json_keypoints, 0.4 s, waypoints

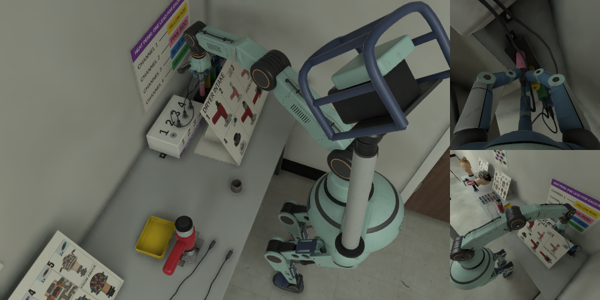R 618 -264 122, 3 -13 -99, 51 -85 13, 5, tips 0 -15 145, 6 5 143, -6 5 143. Base. Camera 53 814 1276, 23 -54 -81, -92 -39 0
{"arm": {"points": [614.0, -247.9, 240.9, 611.6, -253.0, 120.4, 624.4, -274.4, 123.7], "thumb": [0.0, -15.4, 144.6], "index": [6.4, 5.1, 143.3], "middle": [-6.4, 5.0, 143.2]}, "base": [0.0, 0.0, 0.000]}

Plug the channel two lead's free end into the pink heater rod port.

{"arm": {"points": [615.6, -248.0, 233.0, 609.4, -248.9, 112.0, 626.8, -278.0, 116.1], "thumb": [0.0, 6.1, 132.9], "index": [-17.3, -10.4, 123.8], "middle": [17.0, -9.6, 123.8]}, "base": [0.1, 0.1, 0.000]}
